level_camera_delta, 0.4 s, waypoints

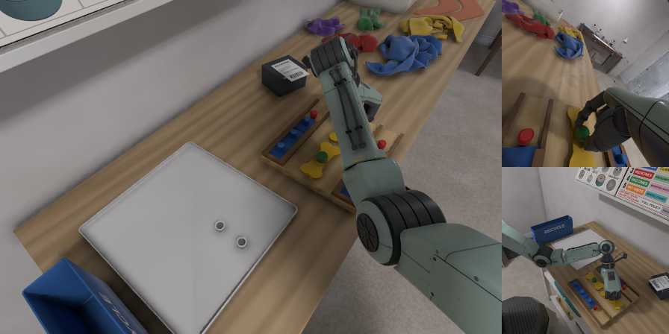R 261 515 572, 1 100 0, 92 0 39, 0, tips 1 42 149, 36 67 149, 8 54 84, -13 50 75. Base. Camera 573, -2 78 63, 100 3 0

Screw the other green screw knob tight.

R500500501500500500501t512506499i493497497m500500499r500500499 B500500500
